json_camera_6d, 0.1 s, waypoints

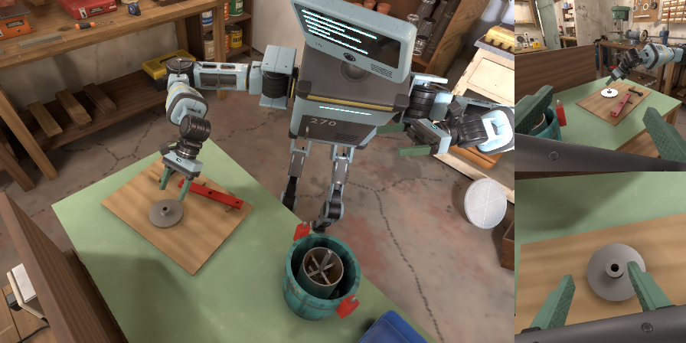R -260 61 932, -38 90 21, -84 -43 32, 65. L 346 -81 784, -99 11 -5, -10 -55 83, 110. Base. Camera 1714, 5 -65 -75
{"right": {"position": [-0.260, 0.061, 0.932], "rotation": [-0.381, 0.055, -0.923, -0.842, -0.434, 0.322], "gripper": 0.065}, "left": {"position": [0.346, -0.081, 0.784], "rotation": [-0.068, -0.825, -0.560, -0.103, -0.553, 0.827], "gripper": 0.110}, "base": [0.000, 0.000, 0.000]}

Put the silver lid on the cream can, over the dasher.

{"right": {"position": [-0.275, 0.066, 0.944], "rotation": [-0.365, 0.064, -0.929, -0.854, -0.421, 0.307], "gripper": 0.065}, "left": {"position": [0.346, -0.081, 0.784], "rotation": [-0.068, -0.825, -0.561, -0.103, -0.553, 0.827], "gripper": 0.110}, "base": [0.000, 0.000, 0.000]}
